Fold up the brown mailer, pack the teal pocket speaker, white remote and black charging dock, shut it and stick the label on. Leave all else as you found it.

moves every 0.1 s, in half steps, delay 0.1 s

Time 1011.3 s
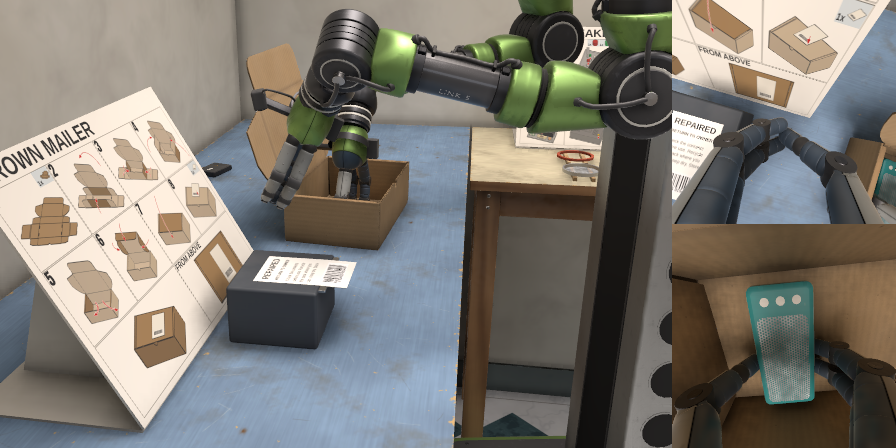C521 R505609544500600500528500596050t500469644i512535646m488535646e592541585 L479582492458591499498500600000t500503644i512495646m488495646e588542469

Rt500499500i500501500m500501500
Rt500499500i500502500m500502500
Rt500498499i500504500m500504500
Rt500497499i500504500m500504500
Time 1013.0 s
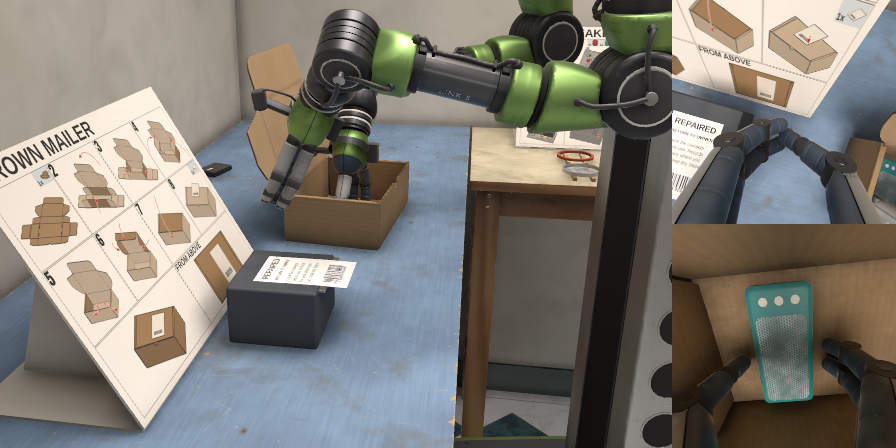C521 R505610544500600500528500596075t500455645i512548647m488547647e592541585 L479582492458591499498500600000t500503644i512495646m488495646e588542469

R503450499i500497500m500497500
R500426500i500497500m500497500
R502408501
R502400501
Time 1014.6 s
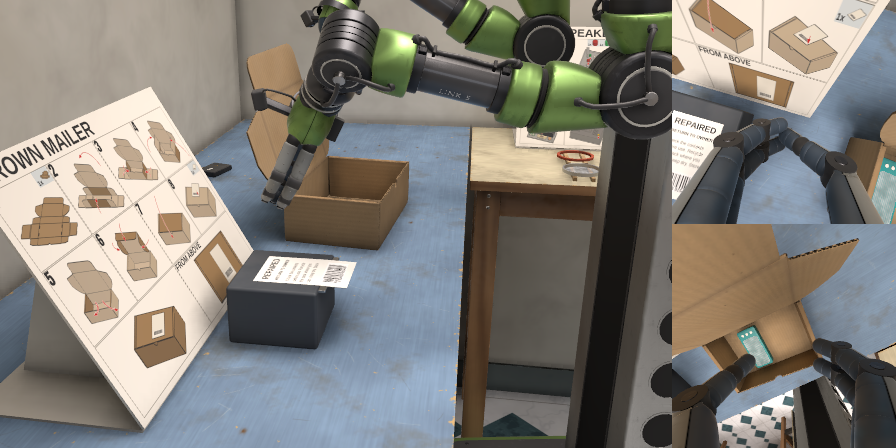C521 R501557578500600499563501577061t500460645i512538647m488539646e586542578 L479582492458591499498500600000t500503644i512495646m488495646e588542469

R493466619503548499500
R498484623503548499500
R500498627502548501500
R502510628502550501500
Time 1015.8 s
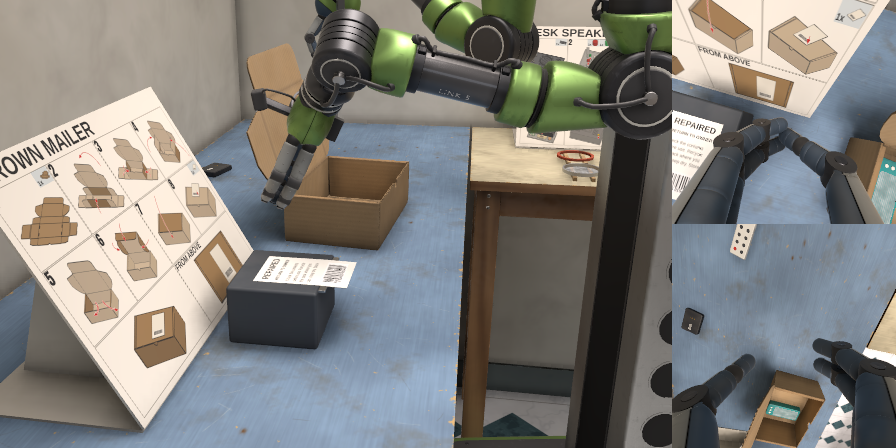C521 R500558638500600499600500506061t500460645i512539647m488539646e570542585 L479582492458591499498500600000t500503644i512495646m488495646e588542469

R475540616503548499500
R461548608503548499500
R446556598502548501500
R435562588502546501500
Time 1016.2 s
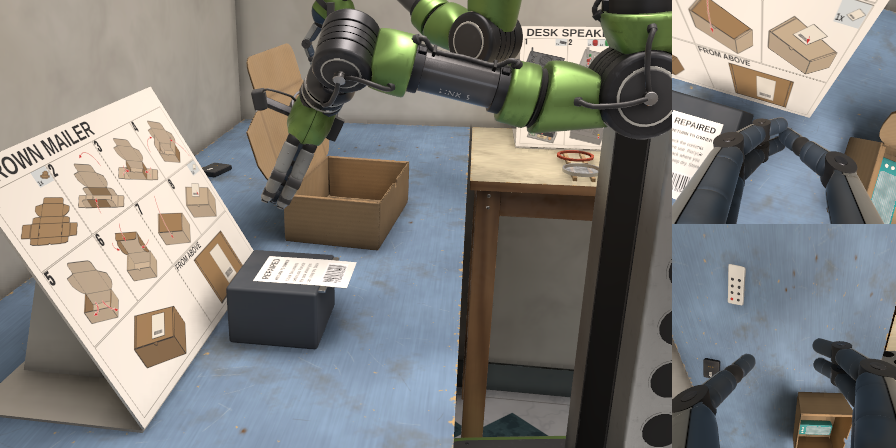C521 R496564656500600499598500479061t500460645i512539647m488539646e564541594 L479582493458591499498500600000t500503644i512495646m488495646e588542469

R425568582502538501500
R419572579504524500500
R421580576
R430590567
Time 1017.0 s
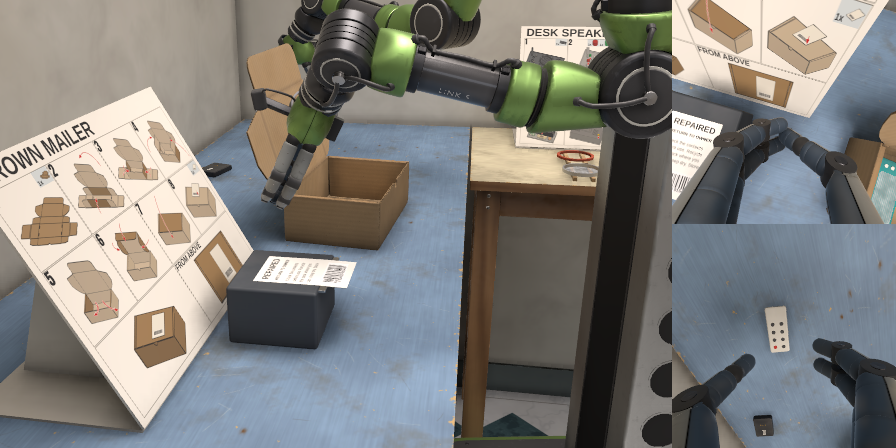C521 R476591679501600500591499460062t500460645i512539647m488539646e550535608 L479582493458591499498500600000t500503644i512495646m488495646e588542469

hold
R501504498
hold
hold
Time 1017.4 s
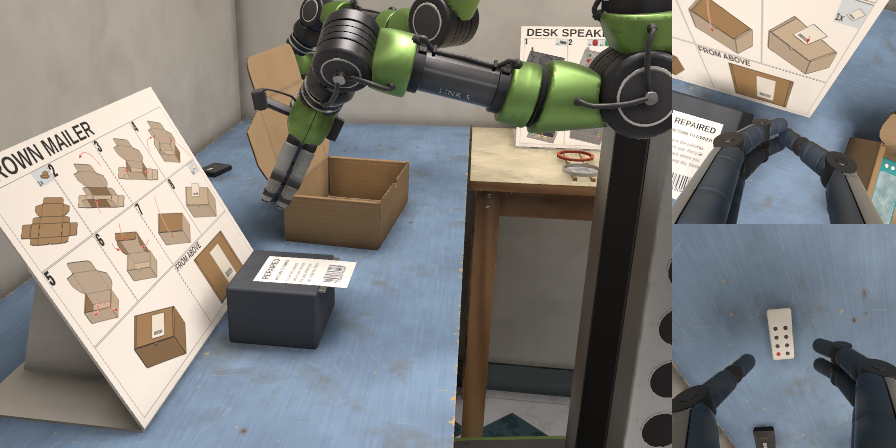C521 R475593679500600500591500460062t500460645i512539647m488539646e550535608 L479582493458591499498500600000t500503644i512495646m488495646e588542469

R500508500
R498520504
R495538504
R494550506
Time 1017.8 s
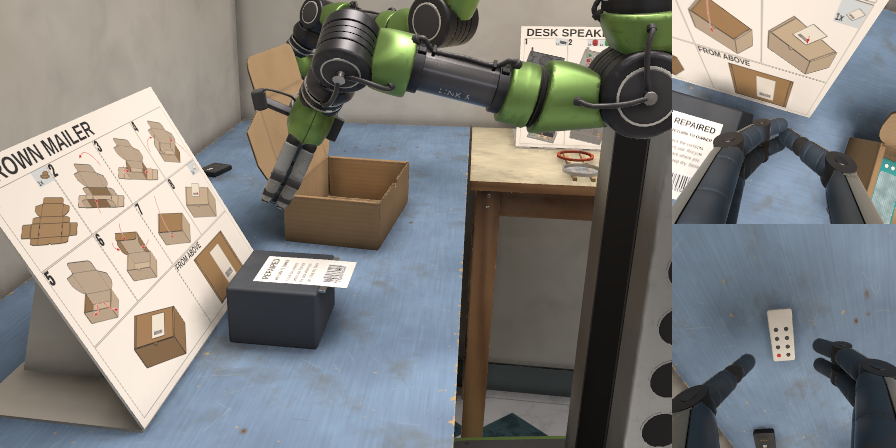C521 R475595679500600501591500460062t500460645i512539647m488539646e549534609 L479582493458591499498500600000t500503644i512495646m488495646e588542469

R495560504
R499562502
R501554498
R504542497
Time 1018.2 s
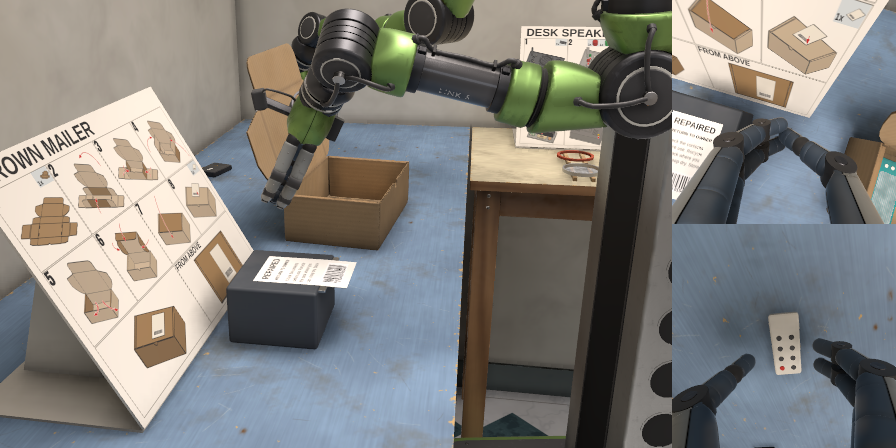C521 R474607680501600500591500460062t500460645i512539647m488539646e548533610 L479582493458591499498500600000t500503644i512495646m488495646e588542469

R501528498
R501518498
hold
hold
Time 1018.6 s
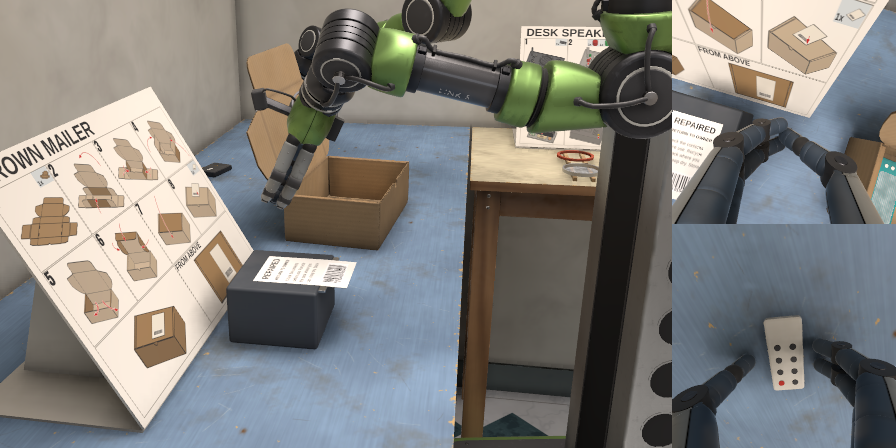C521 R474610680500600500591500460062t500460645i512539647m488539646e547532611 L479582493458591499498500600000t500503644i512495646m488495646e588542469

hold
Rt500504500i500496500m500496500
Rt500505500i500495500m500495500
Rt500505500
R503502499t500505500i500495500m500495500
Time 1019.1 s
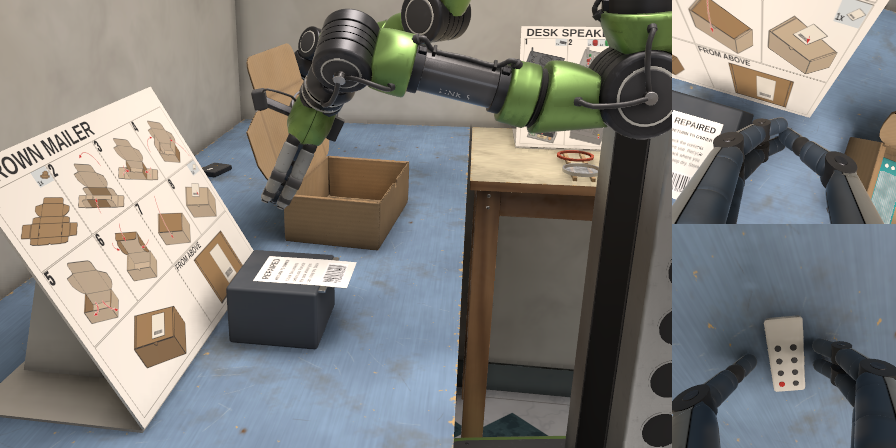C521 R474610680500600501591500460056t500464645i512537646m488537646e547532611 L479582493458591499498500600000t500503644i512495646m488495646e588542469

Rt500505500i500495500m500495500
Rt500505500i500495500m500495500
Rt500505500i500495500m500495500
Rt500505500i500495500m500495500
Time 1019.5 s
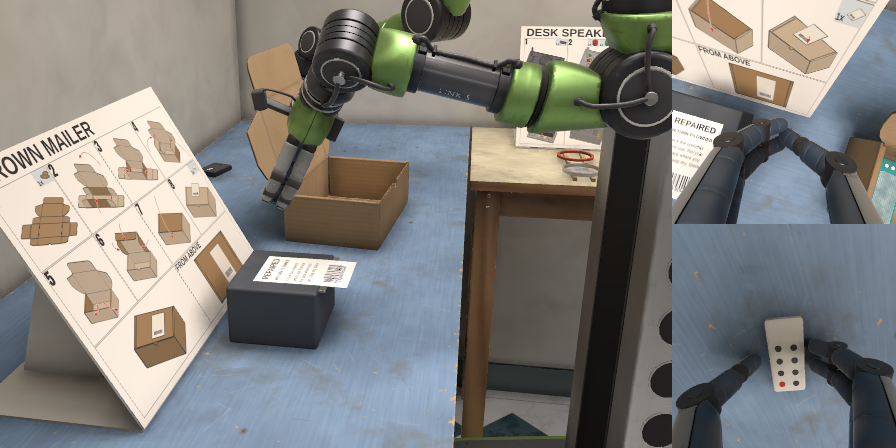C521 R474610680500600501591500460048t500468645i512533647m488533646e547532611 L479582492458591499498500600000t500503644i512495646m488495646e588542469

Rt500505500i500495500m500495500
Rt500505500i500495500m500495500
Rt500505500i500495500m500495500
Rt500505500i500495500m500495500
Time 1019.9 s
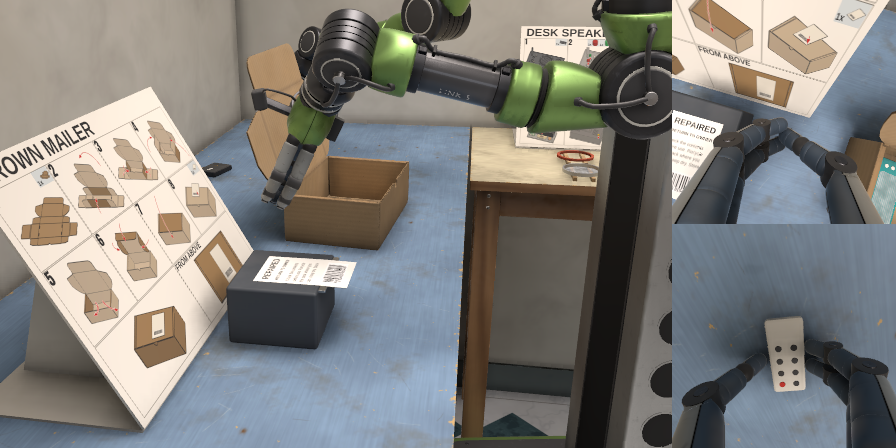C521 R474610680500600501591500460038t500474645i512529647m488529646e547532611 L479582492458591499498500600000t500503644i512495646m488495646e588542469

Rt500505500i500495500m500495500
Rt500505498i500496499m500497499
Rt500516494i500488497m500488497
Rt500526488i500480493m500480493
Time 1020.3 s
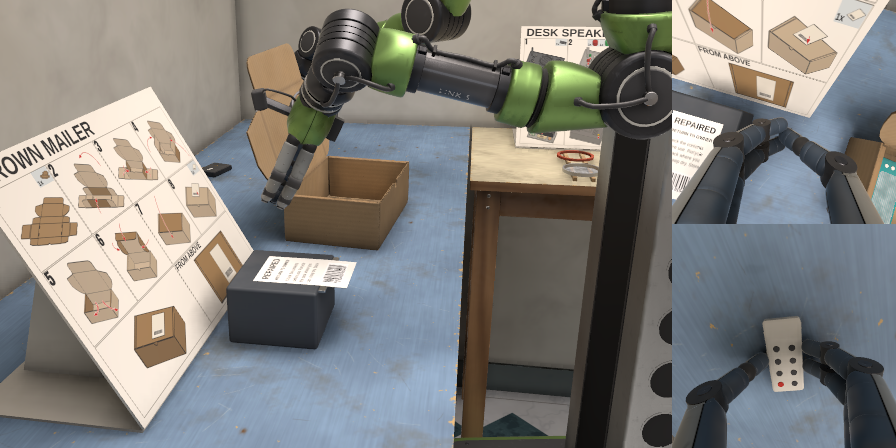C521 R474610680500600501591500460033t500477645i512526646m488527646e547532611 L479582493458591499498500600000t500503644i512495646m488495646e588542469

Rt500528487i500477492m500477492
hold
Ri500476492
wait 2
R504480497
R504454497
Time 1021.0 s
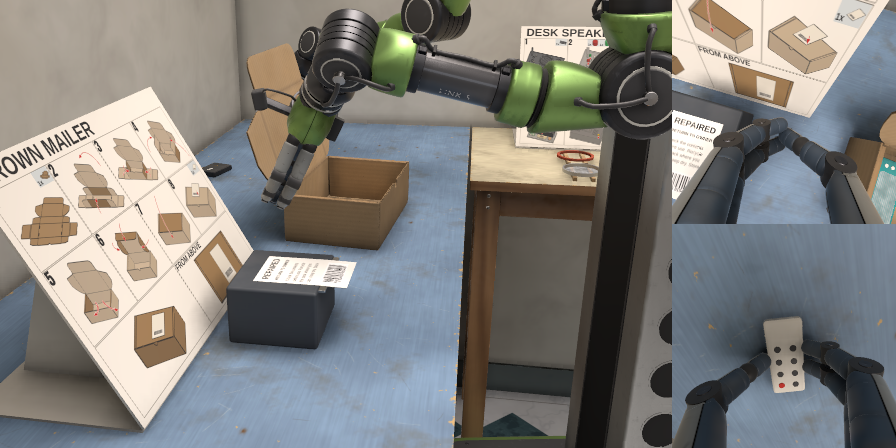C521 R474610680500600500591500460031t500478644i512526646m488526646e547532611 L479582493458591499498500600000t500503644i512495646m488495646e588542469

R501414498
R501384498
R502366496
R504360497
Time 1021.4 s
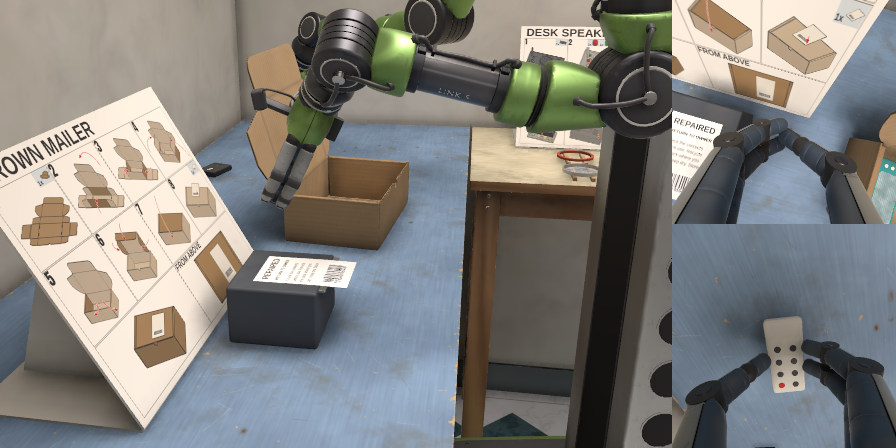C521 R474597680500600501592500460031t500478644i512526646m488526646e549534609 L479582493458591499498500600000t500503644i512495646m488495646e588542469

R502358496
R504358493
R510364476
R518376453498498499500
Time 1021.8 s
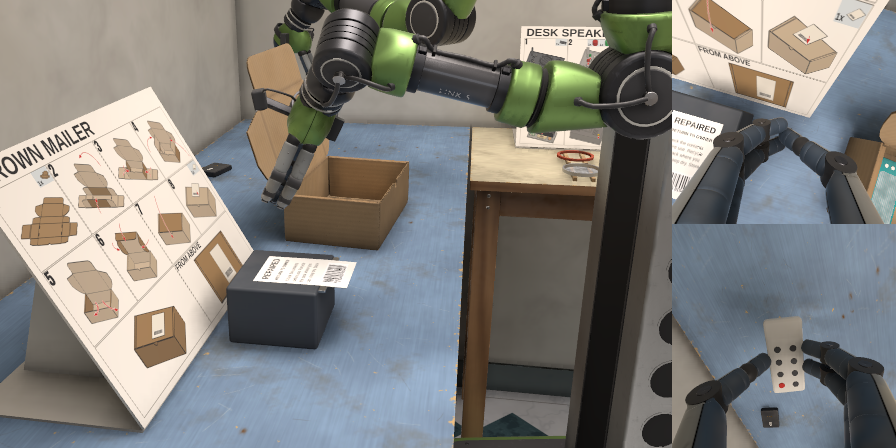C521 R474575680500600501591501460031t500478644i512526646m488526646e549534609 L479582493458591499498500600000t500503644i512495646m488495646e588542469

R530406423498492499500
R538434398498484499500
R544464383498472499500
R546480380498462499500
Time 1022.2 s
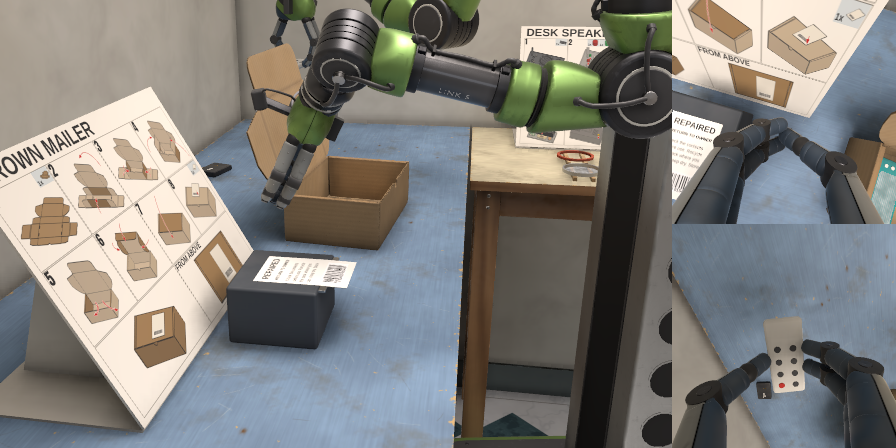C521 R479559665500600501594501466031t500478644i512526646m488526646e553537603 L479582493458591499498500600000t500503644i512495646m488495646e588542469

R546490380498454499500
R545494381498450499500
R545496381498450499500
R545496381498450499500
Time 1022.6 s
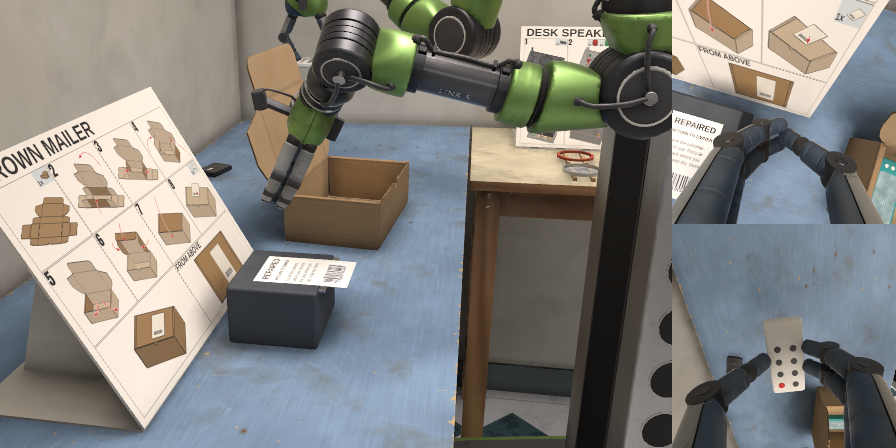C521 R486558646500600501600500492031t500478644i512526646m488526646e562541593 L479582493458591499498500600000t500503644i512495646m488495646e588542469

R544496379498450499500
R544496379498450499500
R544496379498450499500
R544496379497452501500t500526489m500476492
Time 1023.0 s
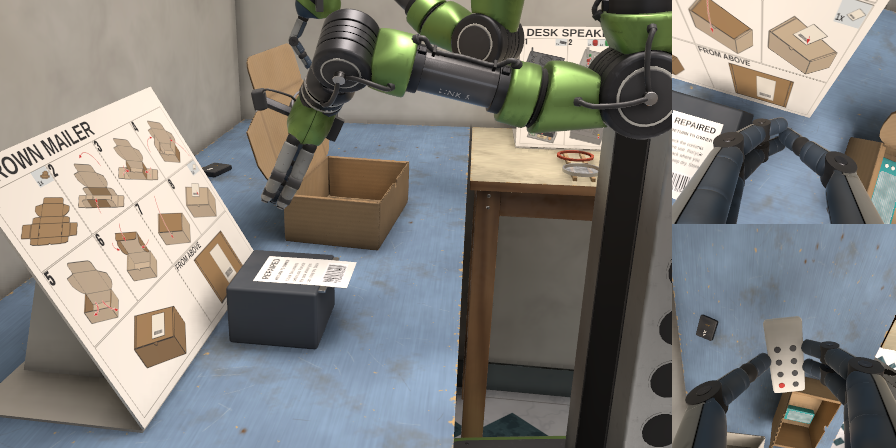C521 R493557626500600501598500519031t500478644i512526646m488526646e571542584 L479582492458591499498500600000t500503644i512495646m488495646e588542469

R545496381497452501500
R545496381498452499500
R545496381498450499500
R545496381498450499500
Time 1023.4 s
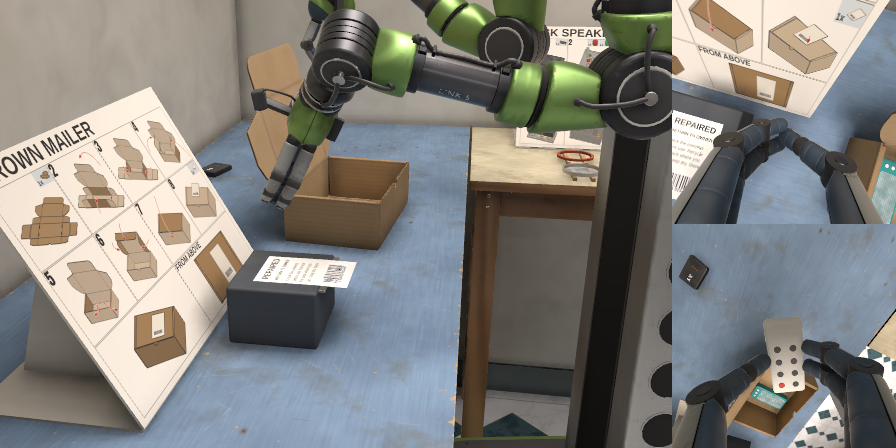C521 R500556607500600501589500545031t500478644i512526646m488526646e581542577 L479582492458591499498500600000t500503644i512495646m488495646e588542469

R545496381497450501500
R543496380497450501500
R543498378498450499500
R540504378498450499500
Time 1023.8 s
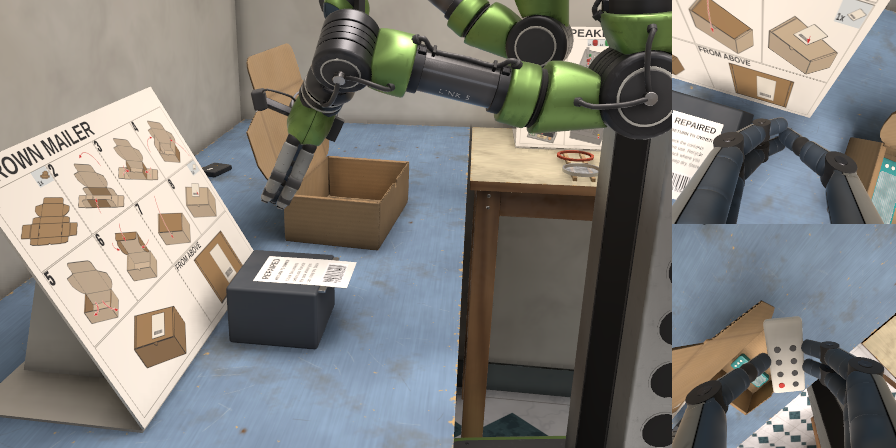C521 R506555588500600501573500568031t500478644i512526646m488526646e591541575 L479582492458591499498500600000t500503644i512495646m488495646e588542469

R534514380498452499500
R530530384497452501500
R520554402497452501500
R515580424497450501500
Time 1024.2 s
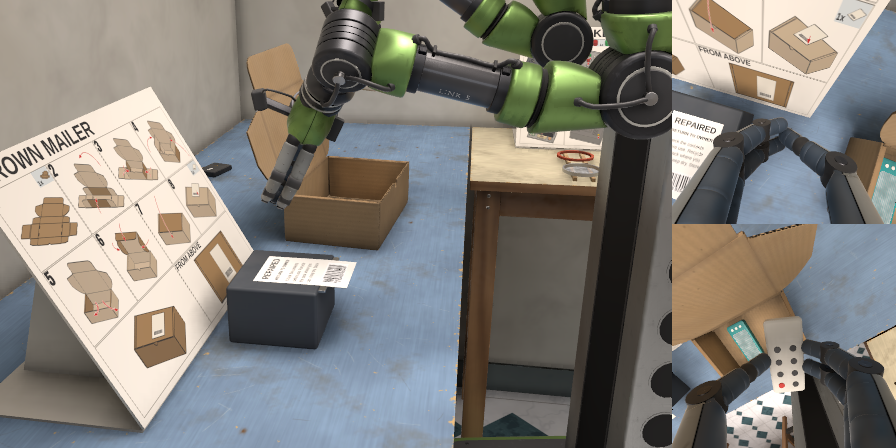C521 R511558571500600501555499583031t500478644i512526646m488526646e598540578 L479582492458591499498500600000t500503644i512495646m488495646e588542469

R509604453498452499500
R504616475498458499500
R503608490497472501500
R502588496497484501500
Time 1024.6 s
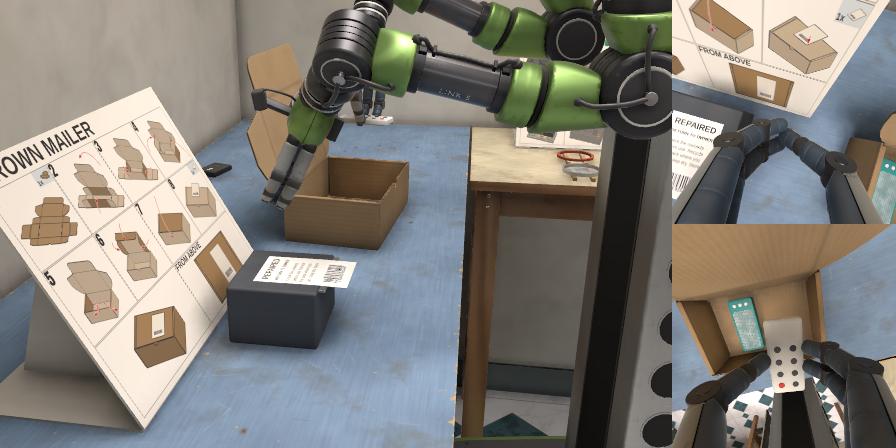C521 R512574563500600501532499595031t500478644i512526646m488526646e601539580 L479582492458591499498500600000t500503644i512495646m488495646e588542469

R503556499
R503528499
hold
hold
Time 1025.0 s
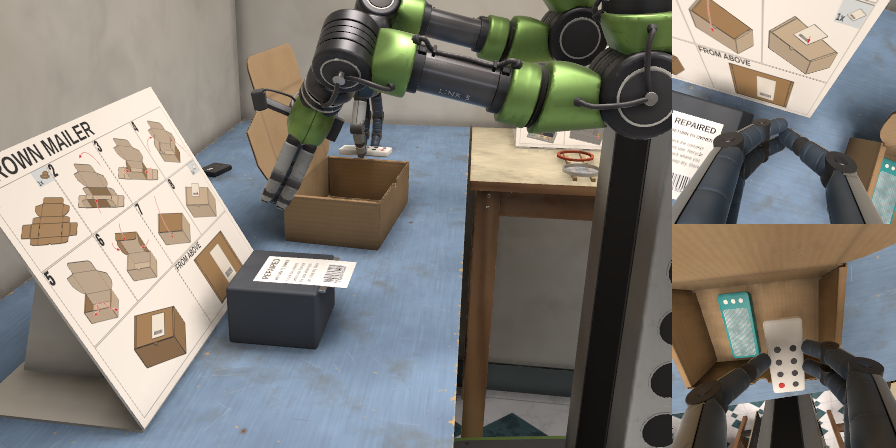C521 R512584563500600499528500596031t500478644i512526646m488526646e602539580 L479582492458591499498500600000t500503644i512495646m488495646e588542469

hold
R502516501
R502536501
R503564499t500525490i500476491
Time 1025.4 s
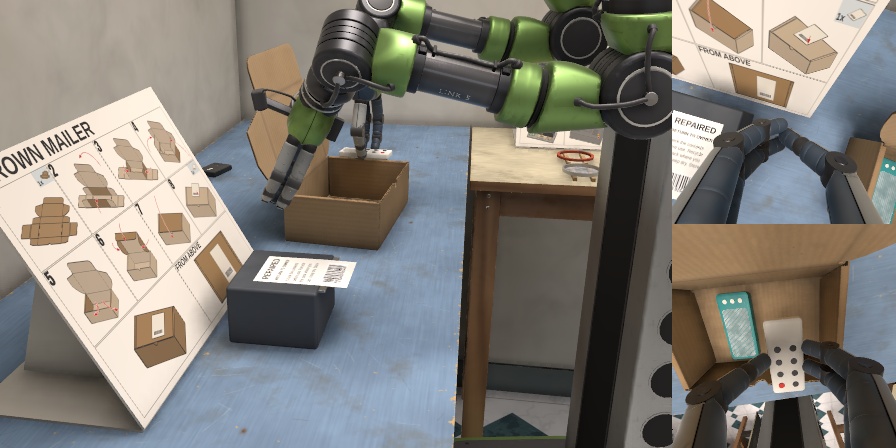C521 R512587563500600499528501596031t500478644i512526646m488526646e603539580 L479582492458591499498500600000t500503644i512495646m488495646e588542469

R503584499
R503598499
R502600501
R502582501
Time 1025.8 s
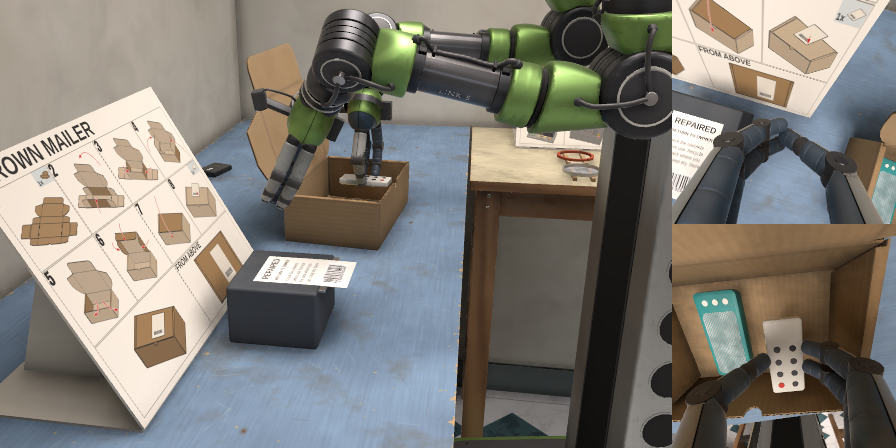C521 R512601563500600499528500596031t500477644i512526646m488526646e603539580 L479582492458591499498500600000t500503644i512495646m488495646e588542469

R502560501
R503538499
R503526499t500520493i500482494m500482494
Rt500507498i500494498m500494498
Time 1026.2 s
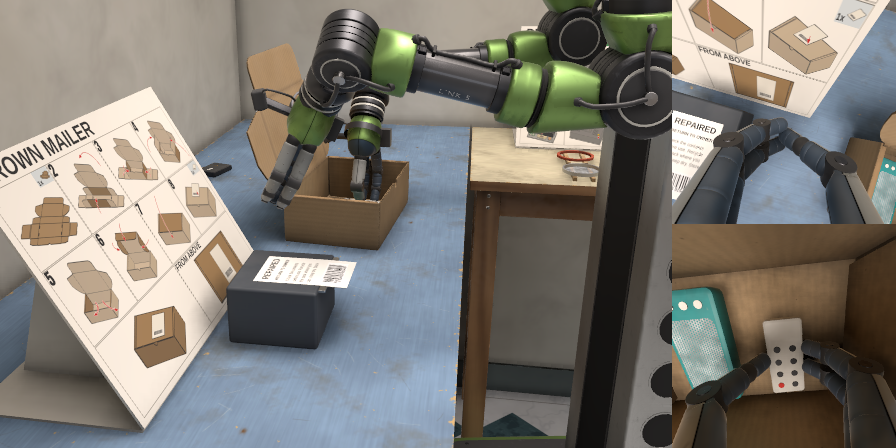C521 R512610563500600500528500596032t500477645i512526646m488526646e602539580 L479582492458591499498500600000t500503644i512495646m488495646e588542469

Rt500499500i500501500m500501500
Rt500498500i500502500m500502500
R502504501t500498500i500503501m500504501
Rt500497500i500505501m500505501
Rt500490501i500510501m500510501
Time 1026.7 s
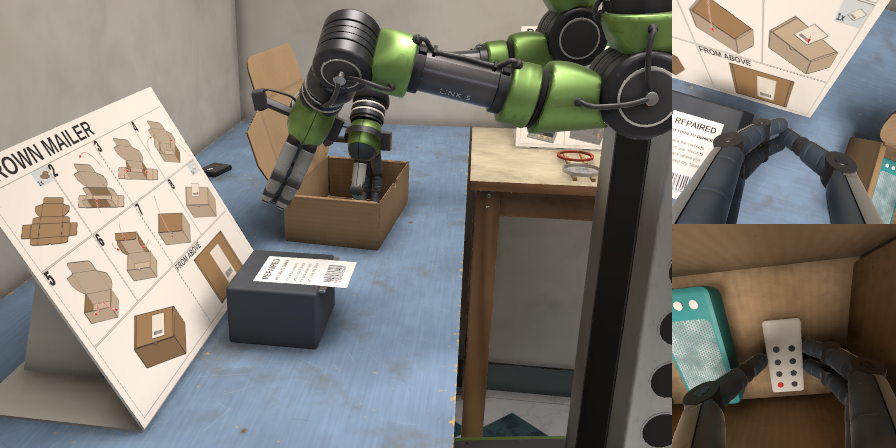C521 R512610563500600500528500596037t500473645i512527646m488527646e602539580 L479582492458591499498500600000t500503644i512495646m488495646e588542469

Rt500489501i500511501m500511501
Rt500489501i500512501m500512501
Rt500491500i500510501m500510501
Rm500509501
